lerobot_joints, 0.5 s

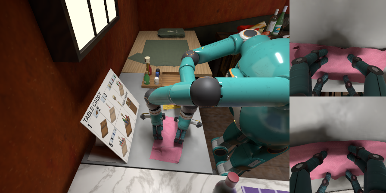R joints 95 8 -83 80 71 -80 11, 404 147 18, 16 1 -99, 12 99 3, 49, tips 0 -35 145, 12 33 146, -12 31 147. L joints 108 39 -115 78 -62 63 -49, 497 133 18, -17 4 -98, -12 -99 -2, 48, tips 0 33 145, 12 -32 145, -12 -32 147. Torso joints 462. Base. Camera 484 719 711, 11 -78 -61, -99 -11 -4
{"right_j1.pos": 95.3, "right_j2.pos": 7.6, "right_j3.pos": -83.5, "right_j4.pos": 79.8, "right_j5.pos": 71.3, "right_j6.pos": -79.5, "right_j7.pos": 11.1, "right_grip.pos": 39, "right_thumb_x.pos": 0.0, "right_thumb_y.pos": -34.5, "right_thumb_z.pos": 145.1, "right_index_x.pos": 11.5, "right_index_y.pos": 32.7, "right_index_z.pos": 145.8, "right_middle_x.pos": -11.5, "right_middle_y.pos": 31.3, "right_middle_z.pos": 146.5, "left_j1.pos": 107.7, "left_j2.pos": 39.1, "left_j3.pos": -115.0, "left_j4.pos": 78.1, "left_j5.pos": -62.3, "left_j6.pos": 62.7, "left_j7.pos": -48.6, "left_grip.pos": 38, "left_thumb_x.pos": 0.0, "left_thumb_y.pos": 32.9, "left_thumb_z.pos": 145.2, "left_index_x.pos": 11.5, "left_index_y.pos": -32.4, "left_index_z.pos": 145.4, "left_middle_x.pos": -11.5, "left_middle_y.pos": -31.5, "left_middle_z.pos": 146.6, "t1.pos": 462.1, "forward.pos": 0.0, "left.pos": 0.0, "turn_left.pos": 0.0}

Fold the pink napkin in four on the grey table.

{"right_j1.pos": 95.5, "right_j2.pos": 6.2, "right_j3.pos": -83.4, "right_j4.pos": 77.8, "right_j5.pos": 71.2, "right_j6.pos": -79.4, "right_j7.pos": 10.5, "right_grip.pos": 27, "right_thumb_x.pos": 0.0, "right_thumb_y.pos": -27.6, "right_thumb_z.pos": 145.2, "right_index_x.pos": 11.5, "right_index_y.pos": 24.7, "right_index_z.pos": 146.0, "right_middle_x.pos": -11.5, "right_middle_y.pos": 21.9, "right_middle_z.pos": 146.5, "left_j1.pos": 107.2, "left_j2.pos": 40.3, "left_j3.pos": -114.9, "left_j4.pos": 78.3, "left_j5.pos": -62.3, "left_j6.pos": 62.6, "left_j7.pos": -49.8, "left_grip.pos": 26, "left_thumb_x.pos": 0.0, "left_thumb_y.pos": 25.2, "left_thumb_z.pos": 145.2, "left_index_x.pos": 11.5, "left_index_y.pos": -25.7, "left_index_z.pos": 146.5, "left_middle_x.pos": -11.5, "left_middle_y.pos": -22.1, "left_middle_z.pos": 146.6, "t1.pos": 461.5, "forward.pos": 0.0, "left.pos": 0.0, "turn_left.pos": 0.0}
